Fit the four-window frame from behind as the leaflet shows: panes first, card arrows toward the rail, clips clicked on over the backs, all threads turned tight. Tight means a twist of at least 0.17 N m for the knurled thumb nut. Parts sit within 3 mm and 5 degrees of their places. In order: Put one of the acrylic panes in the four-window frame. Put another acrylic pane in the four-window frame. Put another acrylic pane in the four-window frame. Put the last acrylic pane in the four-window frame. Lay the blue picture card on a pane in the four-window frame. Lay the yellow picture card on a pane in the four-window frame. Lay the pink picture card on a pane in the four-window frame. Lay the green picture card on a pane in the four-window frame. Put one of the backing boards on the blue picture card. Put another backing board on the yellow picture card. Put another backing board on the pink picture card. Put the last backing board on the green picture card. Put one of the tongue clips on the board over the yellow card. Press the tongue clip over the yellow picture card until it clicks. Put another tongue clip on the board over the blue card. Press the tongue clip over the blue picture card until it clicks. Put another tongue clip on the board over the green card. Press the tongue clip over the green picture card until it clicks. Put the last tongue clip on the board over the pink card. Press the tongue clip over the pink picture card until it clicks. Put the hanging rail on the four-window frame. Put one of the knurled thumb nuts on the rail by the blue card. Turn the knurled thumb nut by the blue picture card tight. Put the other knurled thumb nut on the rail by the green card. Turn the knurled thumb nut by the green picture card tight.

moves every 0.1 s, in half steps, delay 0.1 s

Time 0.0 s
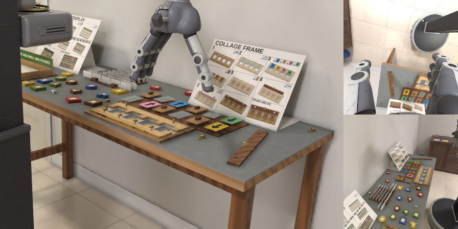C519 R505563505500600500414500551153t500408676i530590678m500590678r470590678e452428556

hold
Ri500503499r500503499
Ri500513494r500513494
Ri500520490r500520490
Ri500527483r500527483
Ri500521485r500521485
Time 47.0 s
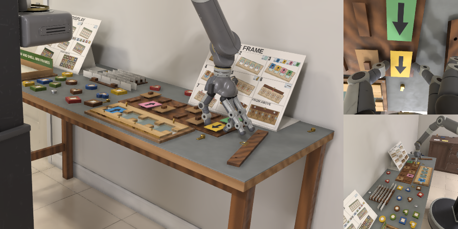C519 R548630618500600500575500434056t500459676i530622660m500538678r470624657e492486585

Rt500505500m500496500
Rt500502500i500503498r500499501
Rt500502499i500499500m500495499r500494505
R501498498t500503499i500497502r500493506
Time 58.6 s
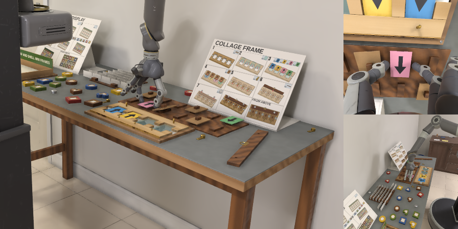C519 R484630672500600500425500566060t500458676i530622659m500540678r470624657e481485610

Rt500505500
Rt500505500m500495500
Rt500502499i500502498r500498502
Rt500502499i500499501m500496499r500493506
R500490500t500503499i500498502m500495499r500493506
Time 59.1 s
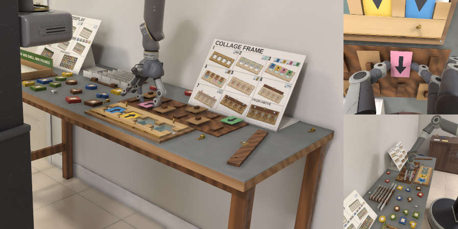C519 R484630672500600500425500566052t500461676i530621660m500536678r470623658e481485610

R501470498i500497502r500493505
R500456478t500504500r500494504
R500454442i500498502r500494504
R502466409i500495504r500495503
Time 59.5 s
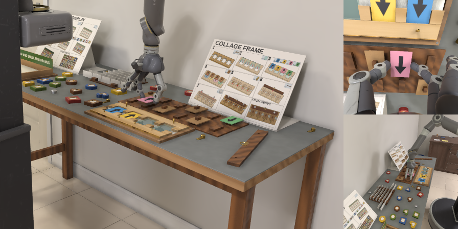C519 R484623669500600500425500566051t500462676i530617663m500536678r470614665e481479607

R504484387e511454434
R501498379i500498501e511462434
R499502378e506464440
R500504381i500499500
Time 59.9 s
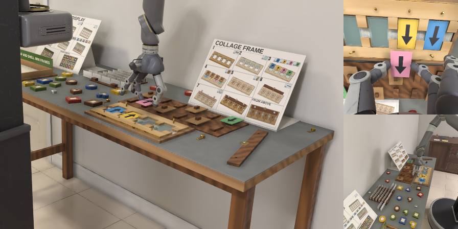C519 R484620644500600501425500566051t500462676i530613666m500536678r470610668e482468594

R501510388i500497502
R501522415
R499536457497500501500
R499536488
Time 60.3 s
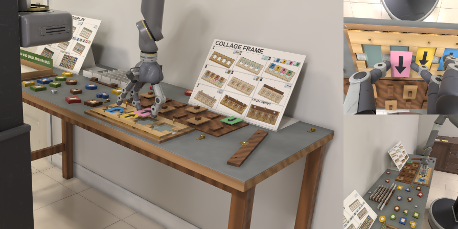C519 R484624623500600501425499566051t500462676i530611668m500536678r470610668e483463585

R500520500
R500506500
hold
R500500500
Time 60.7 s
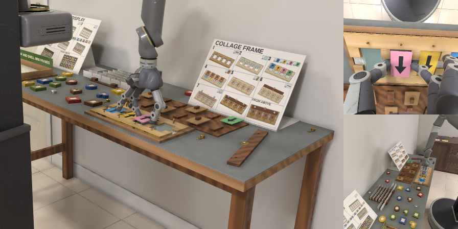C519 R484628622500600500425500566051t500462676i530610668m500536678r470610668e484466587

hold
hold
R501504498
R501508498
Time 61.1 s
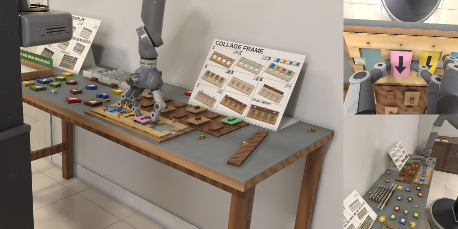C519 R484628622500600500425500566051t500462676i530610668m500536678r470610668e484466587

R500508500
R500504500
R500502500
R500502500
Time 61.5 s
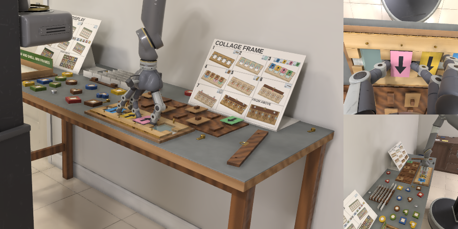C519 R484629622500600500425500566051t500462676i530610668m500536678r470610668e484467588

hold
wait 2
R500502500t500502500m500498500
Rt500499500m500499500
Rt500498500m500501500
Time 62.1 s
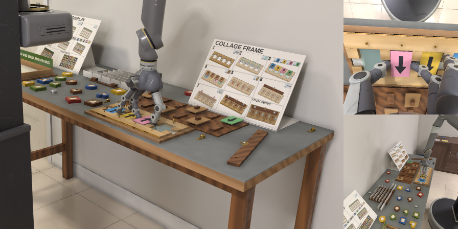C519 R484630622500600500425500566052t500462676i530610668m500536678r470610668e484468588

R500498500t500497500m500503500
Rt500497500m500503500
R500496500i500503498r500503498
Ri500509494r500509494
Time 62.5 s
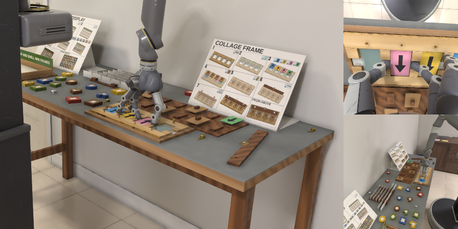C519 R484630622500600500425500566056t500459676i530610668m500539678r470610668e484468588

Ri500511492r500510493
Ri500509493r500509493
Ri500505495r500506495
R500498500i500503497r500505496
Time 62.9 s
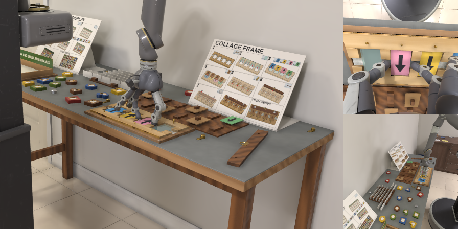C519 R484629622500600500425500566058t500458676i530621660m500539678r470620661e484467588

R501480498i500503497
R509462500
R543458508e506486449
R579466518i500505496e520508438
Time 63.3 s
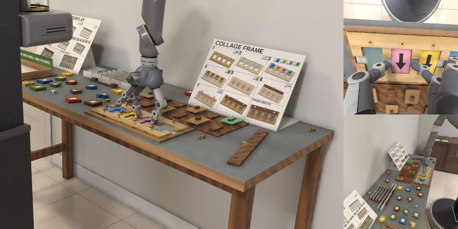C519 R486624622500600500425500566058t500458676i530621660m500539678r470625657e484464582

R607482523
R617496526i500503497
R619500527
R619500527
